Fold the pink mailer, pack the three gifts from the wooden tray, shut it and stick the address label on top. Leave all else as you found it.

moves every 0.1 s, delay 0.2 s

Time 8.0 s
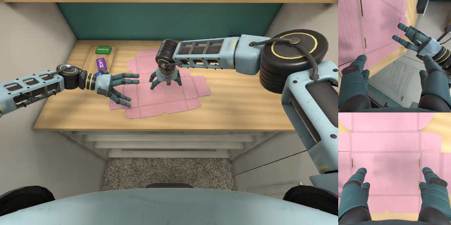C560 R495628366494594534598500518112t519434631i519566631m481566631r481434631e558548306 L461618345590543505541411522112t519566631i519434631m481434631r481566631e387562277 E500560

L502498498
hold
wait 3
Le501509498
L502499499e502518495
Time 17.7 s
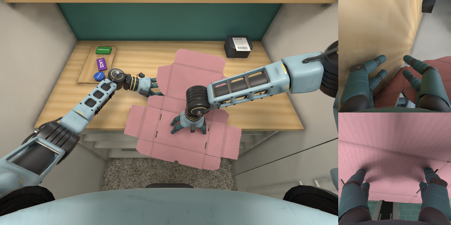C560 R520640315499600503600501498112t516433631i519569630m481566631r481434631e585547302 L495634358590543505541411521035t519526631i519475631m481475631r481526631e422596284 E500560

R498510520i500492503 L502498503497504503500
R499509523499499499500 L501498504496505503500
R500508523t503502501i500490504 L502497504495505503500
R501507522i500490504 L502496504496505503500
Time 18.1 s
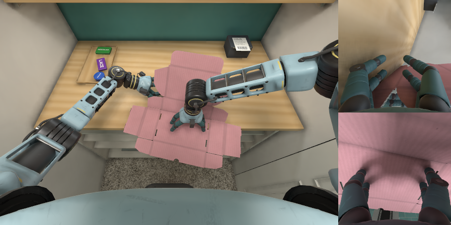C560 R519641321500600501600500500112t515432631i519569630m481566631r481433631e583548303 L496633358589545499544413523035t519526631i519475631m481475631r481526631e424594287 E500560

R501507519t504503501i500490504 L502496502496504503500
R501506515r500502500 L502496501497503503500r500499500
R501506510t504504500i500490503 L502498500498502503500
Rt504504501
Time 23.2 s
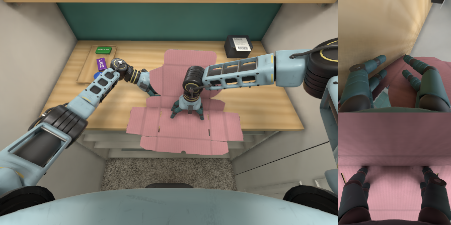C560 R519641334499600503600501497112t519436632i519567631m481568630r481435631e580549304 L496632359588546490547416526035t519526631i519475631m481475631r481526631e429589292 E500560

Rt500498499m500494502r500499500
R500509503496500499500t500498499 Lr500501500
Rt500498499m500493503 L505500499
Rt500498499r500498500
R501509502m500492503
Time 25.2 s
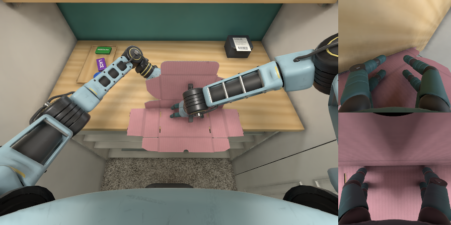C560 R519640333502588547600499499112t519434631i519566631m481566631r481430629e580546303 L506627350571566476571433523035t519526631i519475631m481474631r481526631e431584295 E500560

R500504497517500501500 L505500490
R500505497516499501500r500505503 L504500493
R500505497518499501500r500506503e488514503 L502500492503500499500
R500505497519500501500e475508506 L500500489508499497500m500499500
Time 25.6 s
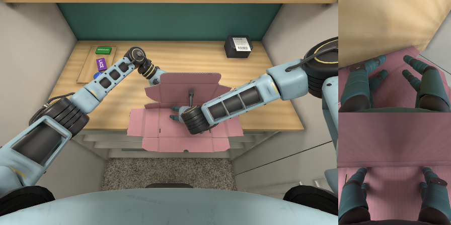C560 R519639332502576564600499499112t519434631i519566631m481566631r481430629e579551304 L507627347571567476571433523035t519526631i519475631m481477631r481525631e430585295 E500560

R500505498516500501500r500507503e474503506 L500500489508499497500
Rr500508503e482501504 Lm500497501e492509491
L499501504498500500500
Rr500508503 L497502513493501501500m500496501
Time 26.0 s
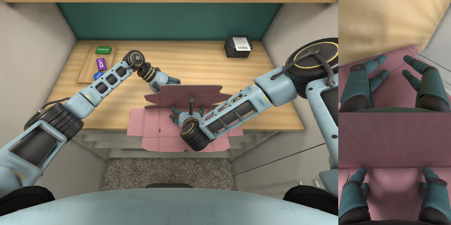C560 R519639331501563578600500499112t519434631i519566631m481567631r481431630e572552306 L507627345573567482569430518035t519526631i519475631m481478631r481525631e425588291 E500560

R502505503497500500500r500509503 L489503522493499498500m500495501
R502506503494500500500r500509504 L481505525495497493500m500494501
R501506504491500500500m500489503r500510504 L472508524500494489500m500494501
R501506504488500501500r500511504 L467511521504492487500m500495500
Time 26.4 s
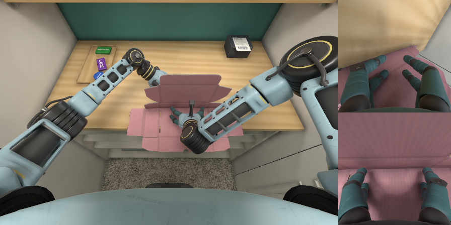C560 R519638332501565576600500499112t519434631i519566631m481567631r481431630e572550306 L504627351574563478567429523035t519526631i519475631m481476631r481525631e430585295 E500560

R501506504486500500500 L465513516508490487500m500496500
R501507504485500500500m500489504r500512504 L464512512510489487500m500499500
R501507504485500500500 L467509506512488489500m500502500
R501507503486500500500r500513505 L469506500514486492500
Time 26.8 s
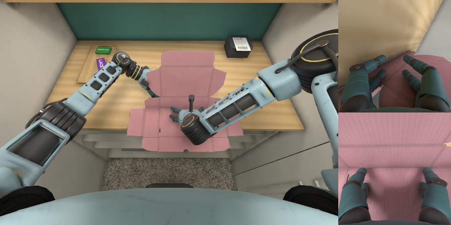C560 R519639332501576565600500499112t519434631i519566631m481567630r481431630e575546305 L494630357584553488554419524035t519526631i519475631m481472631r481525631e425589290 E500560

R501507503487500500500r500513505e507501498 L471504495515485494500
R501507502489500500500r500514505e508505498 L472502493515485495500
Rm500488504r500514505e505507499 L476501493513487495500m500501500
R502506500497501500500r500514505 L480501494511489496500r500500499
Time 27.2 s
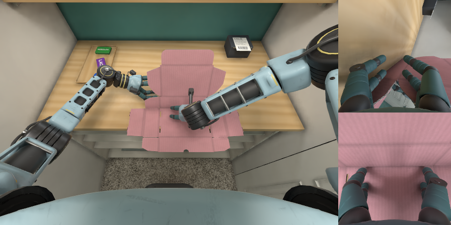C560 R519639333500587549600500499112t519434631i519566631m481567630r481432630e579544304 L481633358589543515541410517035t519526631i519475631m481474631r481525631e412597277 E500560

Rr500515505 L488501496507493497500
Rm500487505 L495501497504497499500
Rr500515505
Rr500516505
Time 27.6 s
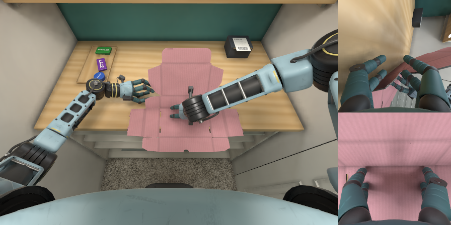C560 R519640333500589547600500499112t519434631i519566631m481567630r481432631e580544304 L476633356588538527536407511035t519526631i519475631m481474631r481525631e408600268 E500560

R502506500m500486504r500516504 L501500500r500500501
hold
Rr500517504
R502506500501500500500r500517505
Rm500485505 L502501501
hold
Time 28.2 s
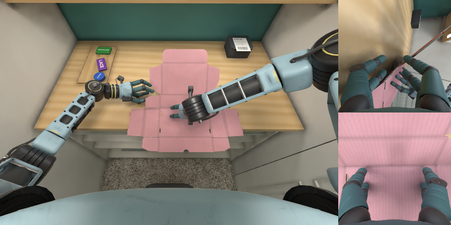C560 R519640334500588547600500499112t519434631i519566631m481567630r481433630e579544304 L476633356588538528536407511035t519526631i519475631m481474631r481525631e408600268 E500560

hold
Rm500484505r500517506 L501500500
Rr500518506
hold
R502506500m500483505 L501500498498501500500
L501499492495505501500
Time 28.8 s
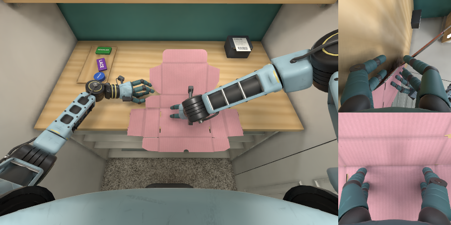C560 R519640334500588547600500499112t519434631i519566631m481567631r481433631e579544304 L476633357588537528536407511034t519525631i519475631m481474631r481525631e408600269 E500560

L501498485492510502500
Rm500482505r500519505 L501496478489514503500
L501493475490515503500
L501488473495514503500
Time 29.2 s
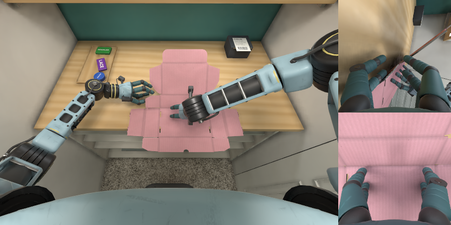C560 R519640334500588547600500499112t519434631i519566631m481567631r481433631e579544304 L476633353590540519538409514035t519525631i519475631m481474631r481525631e407598270 E500560

Rm500482505 L502484473500512502500
Rr500519505 L508483474503510502500
L514485477505508503500
Rm500482505r500519505 L521490481506506505500m500501499
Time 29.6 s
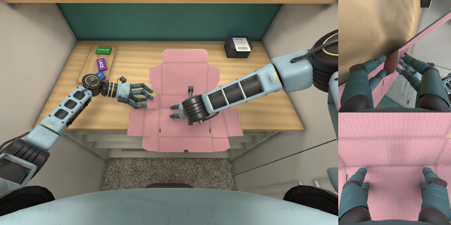C560 R519640333500588547600500499112t519434631i519566631m481567631r481433631e579544304 L477628342590544501544411511035t519526631i519475631m481474631r481525631e403596270 E500560

Rm500481505r500519505 L526495487506504506500
L530501493505500507500
L532504496504495507500
L532505497502489507500e505507498
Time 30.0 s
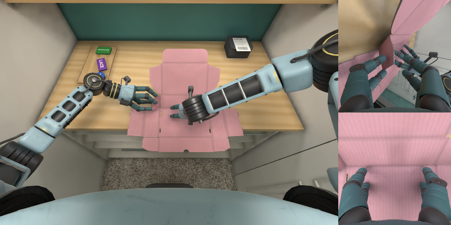C560 R519640334500588547600500499112t519434631i519566631m481566631r481434631e580544304 L485626337586551500551414502035t519526631i519475631m481476630r481525631e402595269 E500560

L530502497501485505500m500499501
L527501499500486503500
L523501501500490501500
Rr500519505
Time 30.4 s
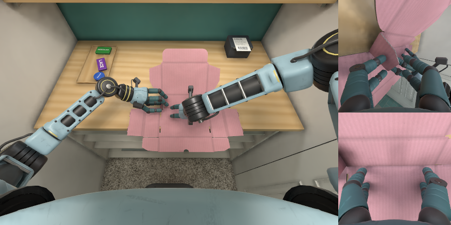C560 R519639334500588547600500499112t519434631i519566631m481566631r481434631e580544304 L495627336581557514556418509035t519526631i519474631m481475631r481525631e404597269 E500560

L503500500500498500500i500501500
Rt500499500 L490500498
L478500496
L466499494
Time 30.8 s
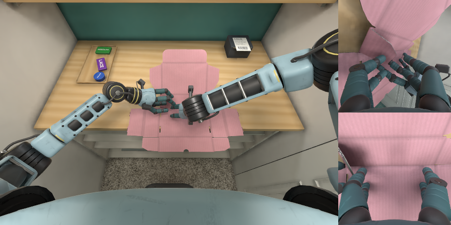C560 R519639334500588547600500499112t519434631i519566631m481566631r481434631e579544304 L497627336580557517556418512034t519526631i519475631m481475631r481525631e404597268 E500560

L460499489499500501500
L461501479498500502500
R502503500 L468503466497500504500
R502496500 L479507453495500506500
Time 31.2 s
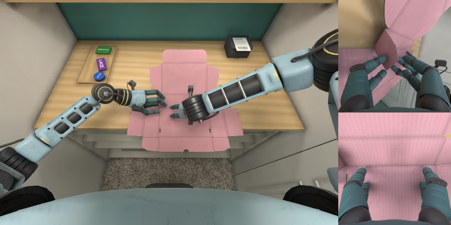C560 R519639334500588547600500499112t519434631i519566631m481566631r481434631e580544304 L486627334580558517556418512034t519526631i519475631m481475631r481525631e395593262 E500560

R504490499m500483505 L491509445494500507500
R510491499503500500500m500489504 L502509443493500507500
R513496498504499500500m500505499r500497500 L513507445493500506500
R511504499504499500500m500514496r500486497 L524506451493500504500
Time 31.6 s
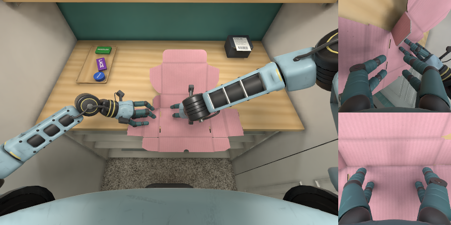C560 R520637333500588547600500499112t519434631i519566631m481550636r481450636e581542302 L479630314575565514563424518034t519526631i519475631m481475631r481525631e386586251 E500560

R506510500m500514496r500485496 L533505458494499503500
R502512501m500510497r500489496 L537505462494499503500
R500510500m500505498 L538504464495499503500
Rm500503498r500496498 L538503465495500503500
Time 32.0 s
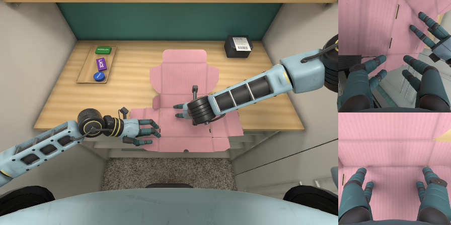C560 R523638334500586550600500500112t519434631i519566631m481563633r481438633e583544302 L487632300572569510566428524034t519526631i519475631m481475631r481525631e387589249 E500560

Rr500496499 L537503467495500503500
Rm500503499 L532502472496500503500
Rr500496499 L524502479497499502500
Rr500497499 L514501488
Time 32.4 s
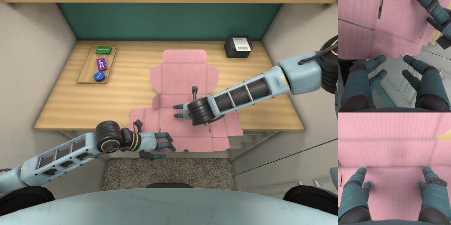C560 R523639334500586551600500500112t519434631i519566631m481565631r481435631e583544303 L501633287569572506568433529034t519526631i519475631m481475631r481525631e396599249 E500560

L506500494499500500500
hold
hold
Rm500502499
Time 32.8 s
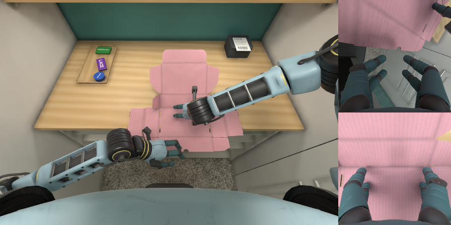C560 R523639334500586550600500500112t519434631i519566631m481566631r481434631e583544303 L505634284568573505569434530034t519526631i519475631m481475631r481525631e399601248 E500560

hold
Rr500497499
L500500500
hold
Rm500503499r500498499
L500500499
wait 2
R502506499r500499499 L501506500502498497500
L501512499505496493500
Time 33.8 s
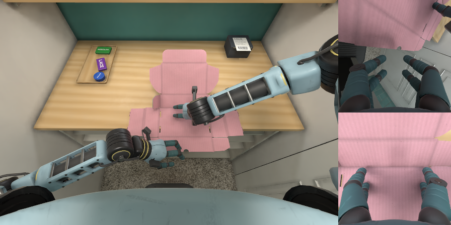C560 R523639334500586550600500500112t519434631i519566631m481567631r481433631e583544303 L504634284568573505569434530034t519526631i519475631m481475631r481525631e399601248 E500560

L501518499509493488500
Rm500502500 L501521500511491486500
Rm500501500 L502520506513488488500
Rr500500501 L504516513512485492500e514510461
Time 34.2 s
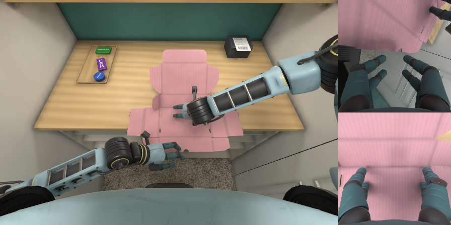C560 R523639334500586550600500500112t519434631i519566631m481567631r481433630e583544303 L505639284576563516558424529034t519526631i519475631m481475631r481525631e396600240 E500560

L506506517508484497500e524515463
Rr500501501 L506496518503486500500e526515471
L504484515494490503500e520512491
L503477510487496505500
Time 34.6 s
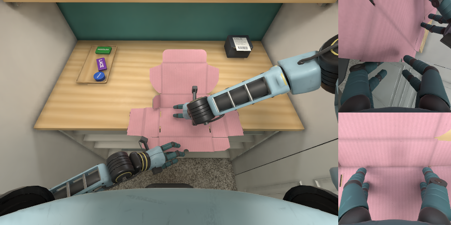C560 R523639334500586550600500500112t519434631i519566631m481567631r481432631e583544303 L507641291574556536547417530035t519526631i519475631m481475631r481525631e402603229 E500560

Rr500502501 L504474509485501509500
Rm500500499 L505475510487504514500
L505477512493506518500i500504499
Rr500502501 L505480515499508520500i500506499
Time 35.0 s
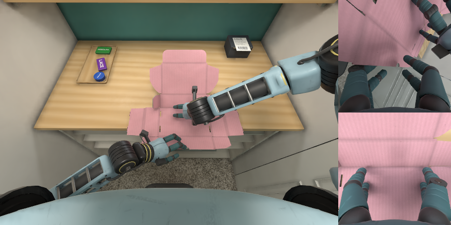C560 R523639334500586551600500500112t519434631i519566631m481567631r481433631e583544303 L507634293568568528554428543039t519526631i519470632m481475631r481525631e408608235 E500560

Rr500503501 L504483519504509518500i500507499
Rm500499501 L503485524506510514500i500508499
L502490529505510509500
Rr500504501 L501495533503509505500i500510498
